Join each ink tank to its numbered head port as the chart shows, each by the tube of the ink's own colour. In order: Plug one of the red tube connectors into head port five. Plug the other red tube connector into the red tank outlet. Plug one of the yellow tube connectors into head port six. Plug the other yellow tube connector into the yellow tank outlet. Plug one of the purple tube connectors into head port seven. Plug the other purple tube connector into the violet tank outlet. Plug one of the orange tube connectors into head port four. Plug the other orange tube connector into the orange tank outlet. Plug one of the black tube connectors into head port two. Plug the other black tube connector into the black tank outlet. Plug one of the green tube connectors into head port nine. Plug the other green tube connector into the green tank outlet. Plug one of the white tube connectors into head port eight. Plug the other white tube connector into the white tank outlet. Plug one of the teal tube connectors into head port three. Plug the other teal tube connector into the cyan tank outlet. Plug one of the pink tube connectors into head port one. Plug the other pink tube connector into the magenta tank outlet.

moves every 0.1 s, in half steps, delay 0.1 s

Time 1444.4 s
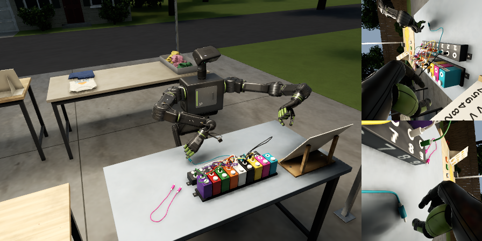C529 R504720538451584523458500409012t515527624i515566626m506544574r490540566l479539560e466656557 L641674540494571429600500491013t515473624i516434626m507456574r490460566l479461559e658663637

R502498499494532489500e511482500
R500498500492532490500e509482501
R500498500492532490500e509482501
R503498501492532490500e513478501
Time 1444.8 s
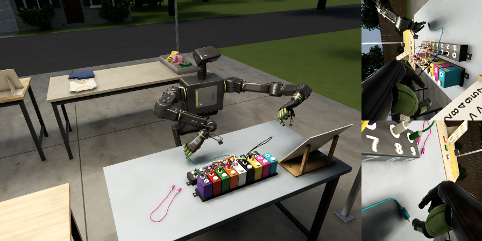C529 R505720538464589529437499422012t515527624i515566626m506544574r490540566l479539560e468652557 L641675540494571430600500491013t515473624i516434626m507456574r490460566l479461559e658663638

R503500501491532493500e513480501
R501506502491528493500e513484501
R499520503494518496500e513492500
R498534501e514506497
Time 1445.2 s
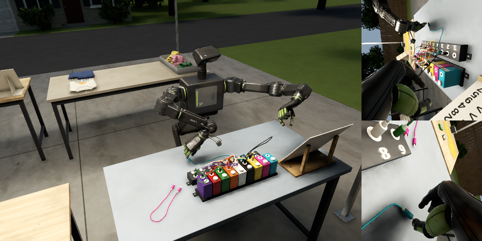C529 R507721538477593530421500439012t515527624i515566626m506544574r490540566l479539560e471647558 L642675540494571429600500491013t515473624i516434626m507456574r490460566l479461559e658663638

R498534501
R498524501
R499510503
R499502503
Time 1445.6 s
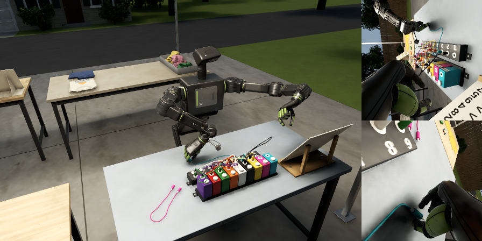C529 R507728538478593530419499442012t515527624i515566626m506544574r490540566l479539560e473649557 L642675540494571430600500491013t515473624i516434626m507456574r490460566l479461559e658663638

hold
hold
Rt500505500i500495500
hold
Ri500494500
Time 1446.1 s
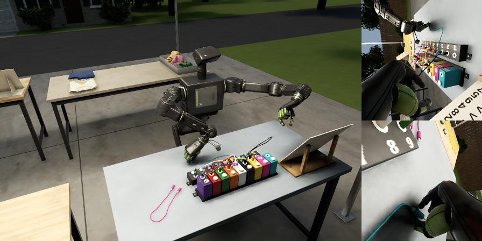C529 R507728538478593530419499441011t515528624i515565626m506544574r490540566l479539560e473650557 L641675540494571429600500491013t515473624i516434626m507456574r490460566l479461559e658663638

Rt500504500i501494500
Rt500504500i501494500
Rt500504500i501494500
Rt500503499i500495498
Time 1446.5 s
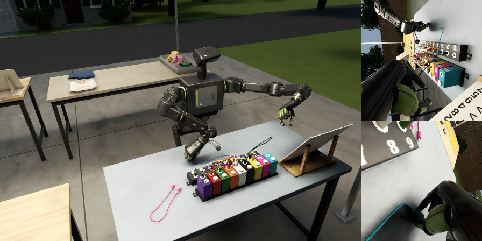C529 R507728538478593530419499441003t515533625i516559626m506544574r490540566l479539560e473650557 L641675540494571429600500491013t515473624i516434625m507456574r490460566l479461559e658663638

Rt501509497i502490496m500500498r500500498l500500498
Rt502515495i503485494m500500497r500500497
Rt502516494i503485494m500500497r500500497l501500497
Rt502516495i502484494m500500497r500500497
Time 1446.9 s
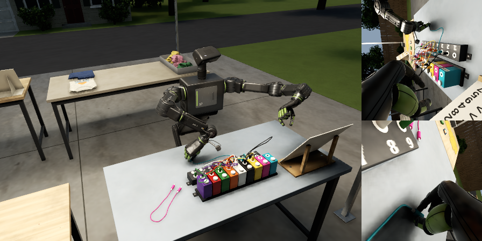C529 R507728538478593530419499441001t515534624i517557626m506544572r490540564l479539558e473650557 L641675540494571430600500491013t515473624i516434626m507456574r490460566l479461559e658663638

Rm500500497r500500497l501501497
Rm500500497r500500497
Rm500500497r500500497l500500498
Rm500500497r500501497l500500498
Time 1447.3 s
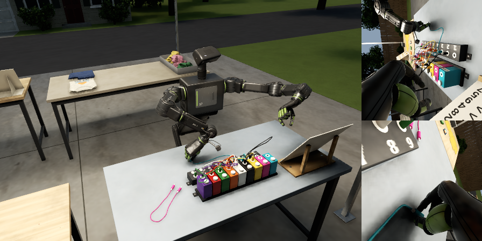C529 R507728538478593530419499441001t515534624i516556626m507544568r490540560l479540555e473650557 L641675540494571429600500491013t515473624i516434626m507456574r490460566l479461559e658663638

hold
Rm500500497r500501498l500501498
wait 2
R498498501500492500500m500501498r499501499l500501499
R499496503500482500500
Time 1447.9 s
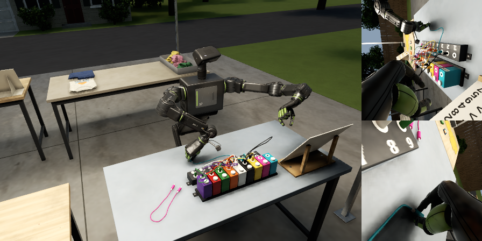C529 R507728538478593530419499441001t515534624i516556626m507544564r490541557l479540552e473650557 L641675540494571429600500491013t515473624i516434625m507456574r490460566l479461559e658663638

R499494503499474498500
R499494503499468498500r500502499
R496494501499464498500
R498496501499462498500
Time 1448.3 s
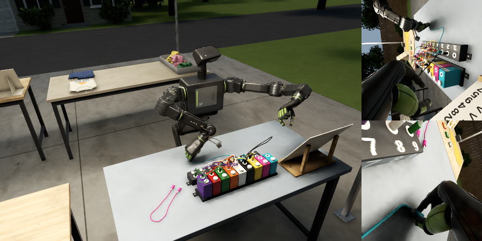C529 R507728538473593525431499427001t515534624i516556626m507545562r490542556l478541551e471648558 L641675540494571429600500491013t515473624i516434626m507456574r490460566l479461559e658663638

R497498499499464498500e485486506
R496498500499464498500
R496498500499464498500
R496498501499464496500
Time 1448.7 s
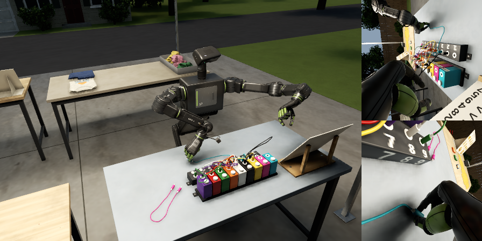C529 R506727537468594516454500411001t515534624i516556626m507545562r490543556l478541551e467645559 L641675540494571429600500491013t515473624i516434626m507456574r490460566l479461559e658663638

R498498501499464496500e464506507
R497498499501464497500e456514508
R496500500501464497500
R496500500499464496500e456514513
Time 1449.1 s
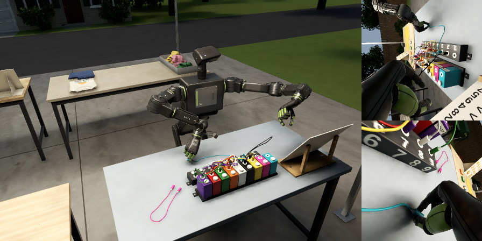C529 R506727537467594507480500402001t515534624i516556626m507545562r490543556l478541551e459646561 L641674540494571429600500491013t515473624i516434626m507456574r490460566l479461559e658663638

R496498500499464496500e448520515
R496498500500464496500
R496498500500464496500e450516521
R496498500501464497500e451524523
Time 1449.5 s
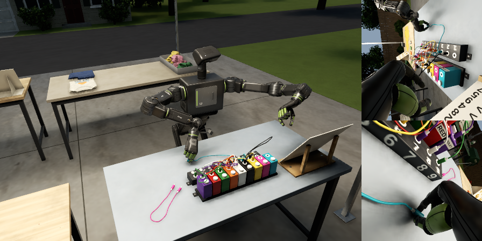C529 R506727536468595497508500400001t515534624i516556626m507545562r490543556l478541551e449649564 L641675540494571430600500491013t515473624i516434626m507456574r490460566l479461559e658663638

R496498500501464497500
R496498500501464497500
R496496500500464496500
R496500500500464496500
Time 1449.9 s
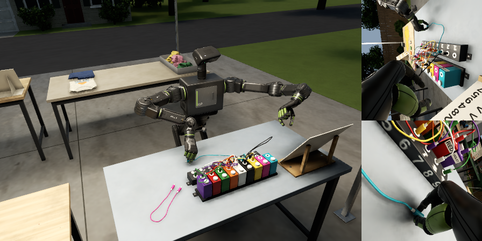C529 R505727535472595490535500406001t515534624i516556626m507545562r490543556l478541551e439652569 L641675540494571430600500491013t515473624i516434626m507456574r490460566l479461559e658663637

R496500500501464497500e460522530
R496498500501464497500 Le499494498
R494498500503464497500
R495498498503464497500
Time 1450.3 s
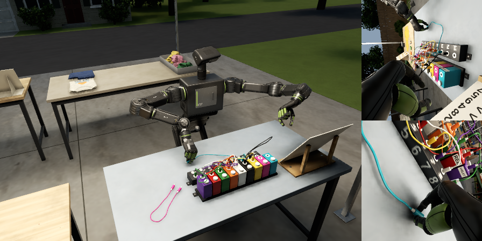C529 R504728534477596483559500419001t515534624i516556626m507545562r490543556l478541551e430656576 L641675540494571430600500491013t515473624i516434626m507456574r490460566l479461559e658663637

R496500500501464497500e475512524
R495498498501464497500e477514524
R493498498504464499500
R493498498502464499500t503516494i503485494
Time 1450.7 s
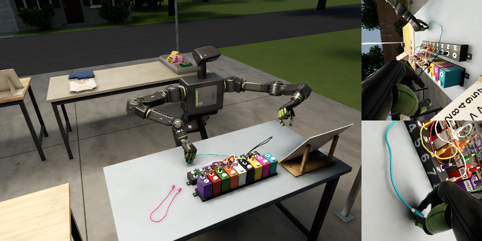C529 R504727533484596479579500438001t515534624i516556626m507545562r490543556l478541551e424657581 L641674540494571429600500491013t515473624i516434626m507456574r490460566l479461559e659662638

R497496499501466497500e488506513
R497498499501474497500
R498498501500494500500
R498500505500514500500
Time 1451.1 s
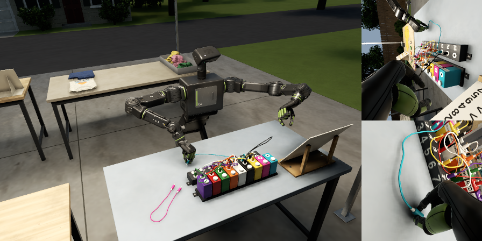C529 R503727533490597478591500459001t516535624i517557626m507545562r490543556l478541551e421658584 L641675540494571430600500491013t515473624i516434626m507456574r490460566l479461559e658662638

R497500510500526500500
R497498510500532500500
R498498507500534500500
R498500507500534500500
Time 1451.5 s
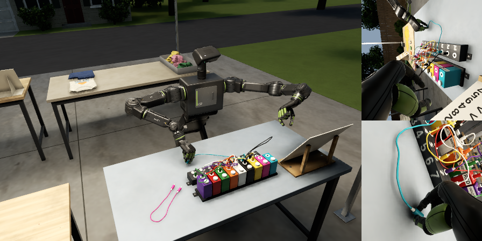C529 R503728534487597480583500444001t516535624i517557626m507545562r490543556l478541551e422659584 L641674540494571430600500491013t515473624i516434626m507456574r490460566l479461559e658662638

R498498507498534501500
R498498507498534501500
R498498507500536500500
R499500509500534500500
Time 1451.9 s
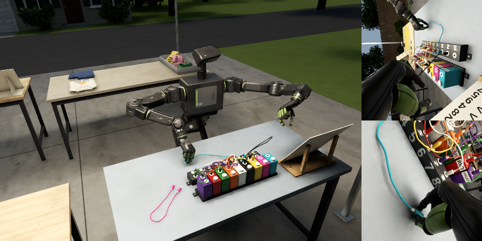C529 R502728535482597484566500425001t516535624i517557626m507545562r490543556l478541551e424660581 L641675540494571430600500491013t515473624i516434626m507456574r490460566l479461559e658662638

R498500507498534501500
R498500507500534500500
R497498508500534500500
R497498508500534500500
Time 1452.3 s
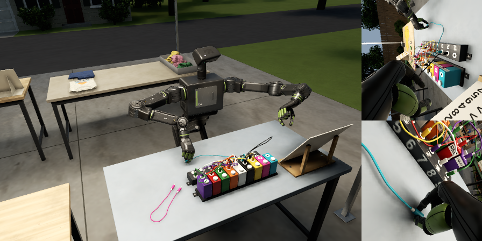C529 R502728537479597489544499410001t516535624i517557626m507545562r490543556l478541551e428660577 L641675540494571430600500491013t515473624i516434626m507456574r490460566l479461559e658662638

R497500508501534502500
R497500508501532502500e531494475
R498500507500530500500
R498500505500524500500
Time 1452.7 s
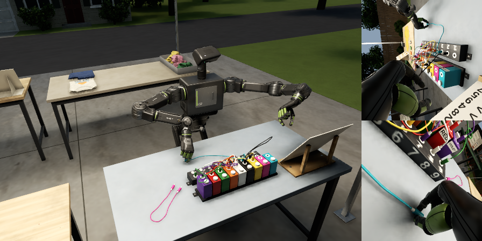C529 R501728538476597495519500402001t516535624i517557626m507545562r490543556l478541551e434660572 L641675540494571430600500491013t515473624i516434626m507456574r490460566l479461559e659662638

R498500505501514502500
R497500503
R498500501500500500500
hold
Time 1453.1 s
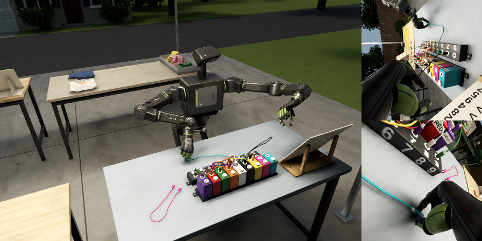C529 R501728539476597498507500400001t516535624i517557626m507545562r490543556l478541551e437660570 L641675540494571430600500491013t515473624i516434626m507456574r490460566l479461559e659662638

Rt502511497i501488496
R499500503t501504499i500496499
Rt500499500i500501500
Rt500497500i500503500
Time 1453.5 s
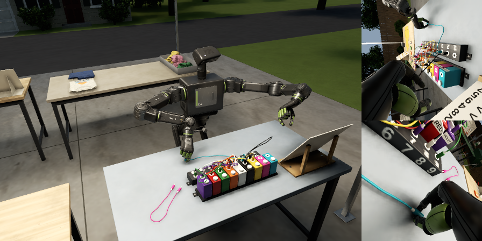C529 R501728539476597498508500400002t516534624i517557626m507545562r490543556l478541551e437660570 L641675540494571429600500491013t515473624i516434625m507456574r490460566l479461559e658662638

Rt500496500i500506500
R498500501t500495500i499509500m500499505r500498504l500500503
Rt499496500i498509500m500499504l500499503
Rt499499500i497508500m500499508r500498507l501498506
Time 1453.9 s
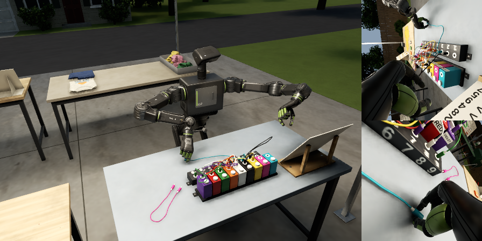C529 R501728539476597498508500400008t516530624i517561625m507545563r490543556l478541552e437660570 L641675540494571430600500491013t515473624i516434626m507456574r490460566l479461559e658662638

Rm500499506r500500504l500499503
Rm500500505r500500502l500500503
R498498501499500503500t500505499i500496499m499500504r500499503l501500503
R501498502500500511500t501510498i502490498m499500500r500499501l501500500
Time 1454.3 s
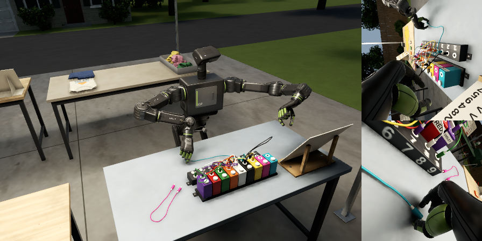C529 R501728539476597498508500400013t515528624i514569625m507543571r490541562l478540557e437660570 L641675540494571430600500491013t515473624i516434626m507456574r490460566l479461559e658662638

R503500503499500520500t501508498m500500497r500500497l501501498
R504500500496500529500t500506499i501493499r500500497l501500497
R507502502496500536500t499496501i499504501m500500503r500500503l500499503
R507502502496500536500t500501500i499500500m500500502r500500503l500499502
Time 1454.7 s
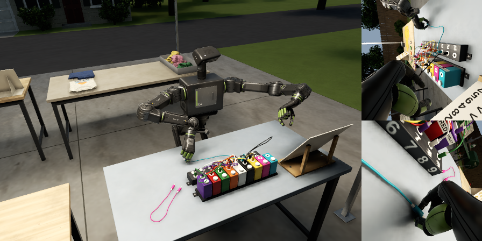C529 R501729539459591497508500400002t515535623i516561624m507543570r490540561l479540556e448660563 L641675540494571430600500491013t515473624i516434626m507456574r490460566l479461559e658662638

R505502502496500536500i500499500m500501499r500501499l500500499e574494470
R503502503497500537500t500495501i500502501m500501502r500500502l500500501
R505502502497500537500t500493501m500500502r500500502
R503502503497500531500m500500502l500500502
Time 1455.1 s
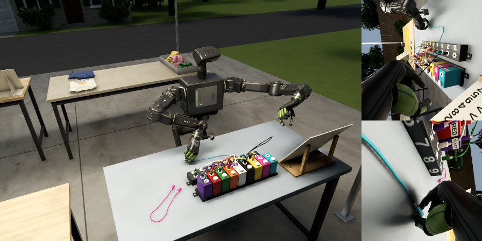C529 R501729539438579495508500400004t515534623i516563625m507544571r490541563l479539557e460659559 L641674540494571429600500491013t515473624i516434626m507456574r490460566l479461559e659662638

R503500501497500525500t500498500m500500501r500500501l500500501e551496489
R500500500499500515500
hold
hold
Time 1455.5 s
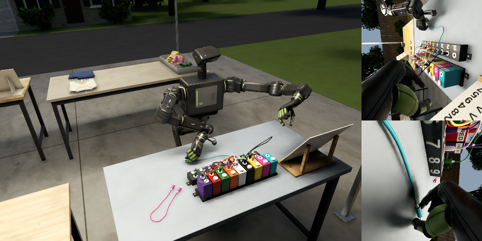C529 R502729539425565494507500400010t515529624i516565625m507544574r490540566l478539560e471660556 L642675540494571430600500491013t515473624i516434626m507456574r490460566l479461559e659662638

R500500500499508503500e518492497
R502500499500516504500e537486497
R505500496500524506500e548486497
R507498495499528509500e551488498
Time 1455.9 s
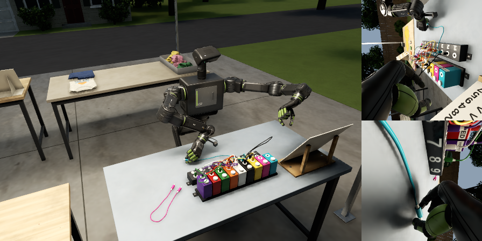C529 R502729539423564499502500400010t515529624i516565625m507544574r490540566l478539560e475658556 L641674540494571429600500491013t515473624i516434626m507456574r490460566l479461559e659662638

R505498496499526509500e547490499
R502498499500520506500e537488501
R500498500501512504500
hold
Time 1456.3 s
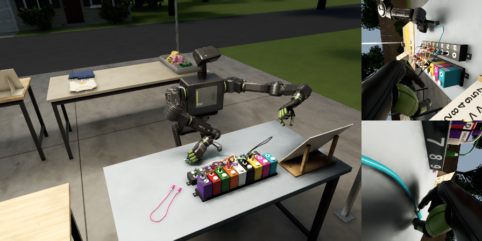C529 R503729539421559514483500402010t515529624i516565625m507544574r490540566l478539560e484655556 L642675540494571430600500491013t515473624i516434626m507456574r490460566l479461559e659662638

hold
Rt500504500i500495500
hold
Rt500504500i500494500
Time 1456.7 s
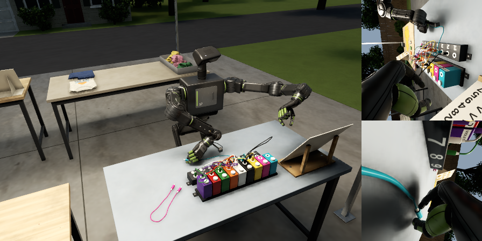C529 R504729539420558516481500402009t515530624i516564626m507544574r490540566l478539560e485655556 L641675540494571429600500491013t515473624i516434626m507456574r490460566l479461559e659662638

Rt500503500i501494500
Rt500503500i501494500
Rt500499500i500498499
Rt501506498i501493497m500500499r500500499l501500499
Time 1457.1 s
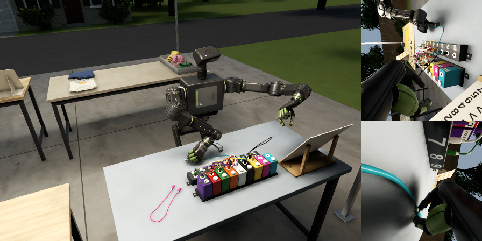C529 R504729539420558515481500402003t515533624i516558626m507544574r490540566l478539560e485655556 L642675540494571429600500491013t515473624i516434626m507456574r490460566l479461559e659662638

Rt501512496i502488495m500500497r500500497l501500497
Rt501516495i502486495
Rm500500497r500500497l501500497
Rm500500497r500500497l501500497
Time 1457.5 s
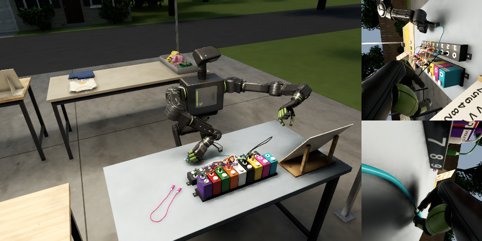C529 R504729539420558515481500402001t515534624i516556625m507544572r490540564l479539557e485655556 L642675540494571430600500491013t515473624i516434625m507456574r490460566l479461559e659662638

Rt502515495m500500497r500500497
Rm500500497r500500497l500500498
Rm500500497r500500497l500500498
hold
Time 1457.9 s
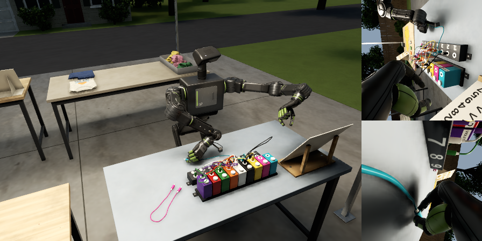C529 R504729539420558515481500402001t515534624i516557625m507544568r491540560l479539554e485655556 L642675540494571430600500491013t515473624i516434626m507456574r490460566l479461559e659662638

Rm500500497r499501498l500501498
hold
R498496501 L501496504
R498478501m500501498r500501499l500501499 L517490511
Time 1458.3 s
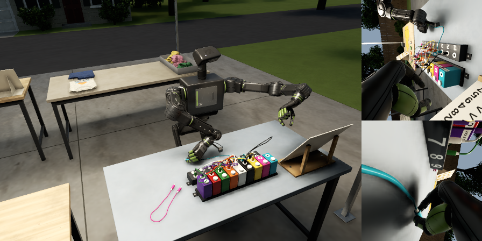C529 R504729539420558515481500402001t515534624i516557625m507544565r490541557l479540552e485655556 L642675540494571430600500491013t515473624i516434626m507456574r490460566l479461559e659662638

R498458501499500498500e498458505 L537484518
R505442502498500494500e502438510 L557478527
R516434503498500488500r500502499l500501500e496440512 L570474533
R529430504496502478500e494434517 L577474535500498500500
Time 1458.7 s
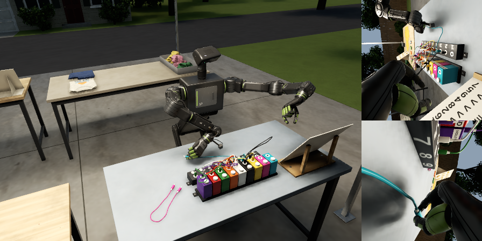C529 R504721539421560515481500402001t515534624i516557625m507545563r490541557l478541551e485648557 L650672543494571429600500491013t515473624i516434626m507456574r490460566l479461559e659661639

R540430504493502471500e490436519 L574474532
R545432506494502466500e483450517 L561478526
R545434506495502463500e478462515 L546482519
R544436505493502464500e481460518 L523490510
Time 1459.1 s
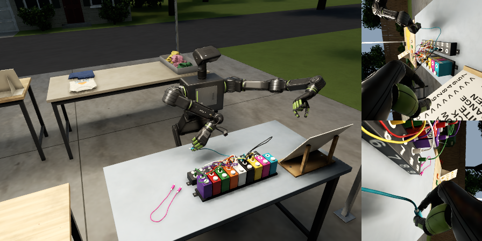C529 R513707540436575512481499402001t515534624i516557625m507545563r490543556l478542551e482634561 L666667550494570429600501492013t515473624i516434626m507456574r490460566l479461559e658656638

R545434506494502466500e490450525 L504494505
R546434508494502466500e490456523
R548434508493502464500e486468518
R545436506493504464500
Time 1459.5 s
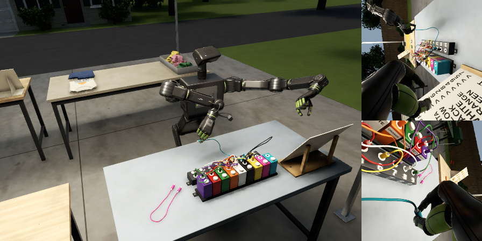C529 R525693541458590509479500402001t515534624i516557625m507545563r490543556l478542551e478625565 L670666551494571429600500492013t515473624i516434625m507456574r490460566l479461559e658654637

R543436505494502466500
R545436506491502465500
R543436507491502465500
R545436506493502464500
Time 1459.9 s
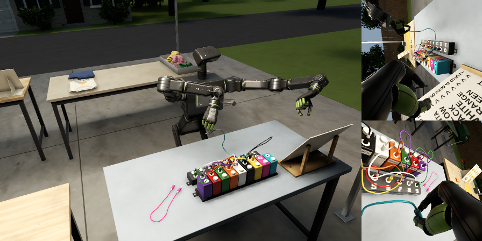C529 R536680542483598503478499403001t515534624i516557625m507545563r490543556l478542551e475620568 L670666551494571430600500492013t515473624i516434626m507456574r490460566l479461559e658654637

R545436506493502464500e494484513
R546442508492502467500e498484511
R550448509491502465500
R559464508491502465500
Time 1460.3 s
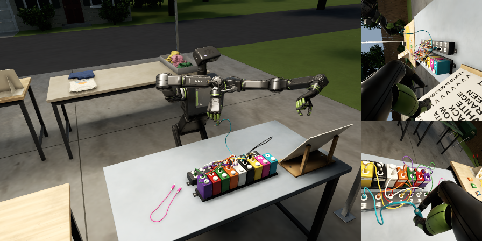C529 R548667543509600497476500403001t515534624i516557625m507545563r490543556l478542551e473617571 L670666551494571429600500492013t515473624i516434626m507456574r490460566l479461559e658654637

R567480509491500465500
R576502510492500467500
R581520512492502467500
R583534511492502469500
